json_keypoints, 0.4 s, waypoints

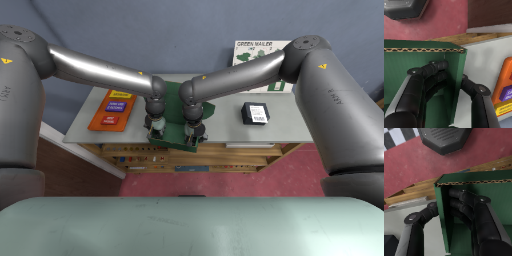R 441 -22 863, -2 -9 -100, 20 97 -9, 9, tips 0 -16 144, 23 10 143, 0 10 143, -23 10 143. L 495 197 859, 6 24 -97, 21 95 25, 4, tips 0 15 144, 23 -7 143, 0 -7 143, -23 -7 143. Base. Head 0 57. Camera 123 2 1466, 54 0 -84, 0 -100 0
{"right": {"points": [442.9, -10.5, 982.7, 438.1, -35.5, 864.6, 443.9, -7.6, 861.9], "thumb": [0.0, -16.3, 144.3], "index": [23.0, 9.8, 143.0], "middle": [0.0, 10.0, 143.5], "ring": [-23.0, 10.1, 143.3]}, "left": {"points": [487.2, 168.1, 975.3, 497.1, 208.0, 861.9, 492.0, 185.5, 856.0], "thumb": [0.0, 14.6, 144.5], "index": [23.0, -7.2, 142.8], "middle": [0.0, -6.9, 142.8], "ring": [-23.0, -6.7, 143.3]}, "base": [0.0, 0.0, 0.000], "head": [0.000, 0.994]}

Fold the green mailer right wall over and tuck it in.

{"right": {"points": [435.5, -49.3, 983.6, 438.4, -35.9, 863.9, 442.4, -16.4, 867.9], "thumb": [0.0, 11.7, 129.0], "index": [23.0, 1.0, 140.3], "middle": [0.0, 0.5, 139.9], "ring": [-23.0, 0.5, 139.8]}, "left": {"points": [487.1, 167.4, 972.3, 496.0, 205.7, 858.5, 491.7, 186.8, 853.6], "thumb": [0.0, -10.9, 130.8], "index": [23.0, 2.9, 138.7], "middle": [0.0, 2.5, 139.0], "ring": [-23.0, -0.5, 141.1]}, "base": [0.0, -0.1, 0.000]}
